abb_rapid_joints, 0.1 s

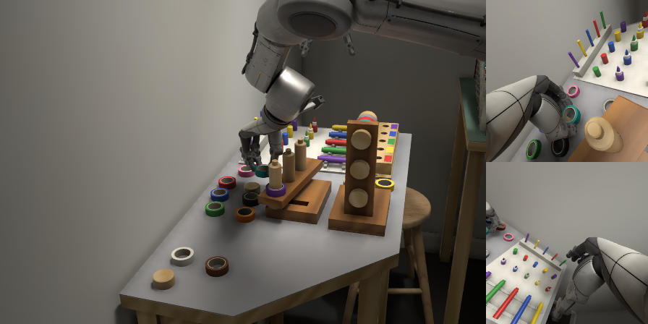R joints 50 74 -20 118 -110 92 -133, 547 -294 245, 0 0 -100, 100 0 0, 104, tips 9 -10 133, 25 112 135, 7 113 135, -11 113 131. L joints 103 41 -114 95 -113 29 -115, 636 29 49, 0 0 -100, -86 50 0, 34, tips 14 -25 134, 26 -75 135, 7 -75 135, -11 -44 65. Torso joints 660. Base. Camera 317 1044 558, 31 -85 -42, -95 -32 -5
T_ROB_R: MoveAbsJ [50.0,74.1,-20.2,118.3,-110.3,91.9,-133.5], vmax, fine, tool0;
T_ROB_R: g_MoveTo 103.7;
T_ROB_R: Set_thumb [8.8,-10.0,133.1];
T_ROB_R: Set_index [24.9,112.2,134.9];
T_ROB_R: Set_middle [6.5,112.7,135.3];
T_ROB_R: Set_ring [-11.4,113.1,131.4];
T_ROB_L: MoveAbsJ [103.1,40.8,-113.9,94.6,-112.7,29.3,-114.9], vmax, fine, tool0;
T_ROB_L: g_MoveTo 34.3;
T_ROB_L: Set_thumb [14.3,-24.5,133.8];
T_ROB_L: Set_index [25.7,-75.2,135.2];
T_ROB_L: Set_middle [6.7,-74.7,134.8];
T_ROB_L: Set_ring [-10.5,-43.8,64.9];
Set_torso [659.7];
Set_base [0.0,0.0,0.0];

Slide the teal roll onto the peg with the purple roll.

T_ROB_L: MoveAbsJ [108.0,48.0,-116.1,99.3,-104.2,27.9,-123.9], vmax, fine, tool0;
T_ROB_L: g_MoveTo 19.3;
T_ROB_L: Set_thumb [15.3,-38.6,131.7];
T_ROB_L: Set_index [24.7,-67.5,133.4];
T_ROB_L: Set_middle [6.6,-69.1,132.8];
T_ROB_L: Set_ring [-10.5,-44.8,61.9];
Set_base [0.1,-0.1,0.0];
